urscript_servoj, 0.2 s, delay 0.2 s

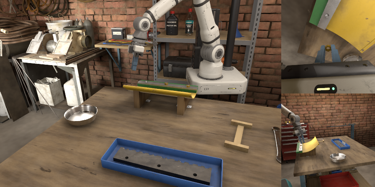R joints 60 17 104 0 44 15, 335 -472 170, 13 -22 -97, 96 26 7, 16. Torso joints 421. Base. Camera 1416 -352 529, -90 -7 -43, -6 100 -4
servoj([1.0427, 0.2935, 1.8165, -0.0021, 0.7717, 0.2696])
rq_move(218)
set_torso([0.421])
set_base([0.000, 0.000, 0.0000])

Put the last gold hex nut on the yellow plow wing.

servoj([0.9936, 0.3146, 1.8294, 0.0033, 0.9900, 0.1912])
rq_move(236)
set_base([0.000, 0.000, 0.0001])
